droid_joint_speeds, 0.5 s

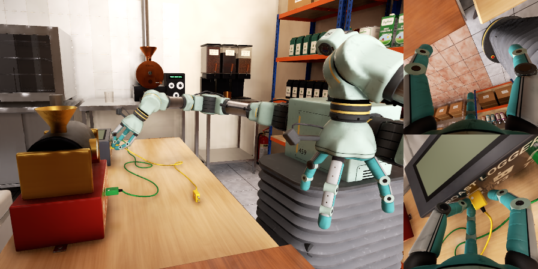R joints 97 64 -92 78 -121 67 -20, 659 -509 910, 64 -7 -77, -73 -35 -58, 24, tips 0 -8 146, 38 22 146, -6 5 146. L joints 106 64 -70 127 -121 146 -79, 332 306 986, 0 0 -100, 0 -100 0, 142, tips 0 82 147, 71 -41 147, -71 -41 147. Torso joints 222. Base. Camera 724 638 1209, -35 -91 -22, -93 36 1

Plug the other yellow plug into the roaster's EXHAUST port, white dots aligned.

[0.11, 0.21, 0.02, 0.46, 0.25, 0.12, -0.41, 0.85, 0.000, 0.000, 0.000, 0.000, 0.000, 0.000, 0.000, 0.000, 0.000, 0.00, 0.00, 0.00, 0.00, 0.00, 0.00, 0.00, 0.00, 0.000, 0.000, 0.000, 0.000, 0.000, 0.000, 0.000, 0.000, 0.000, 0.000, 0.000, 0.000, 0.000]
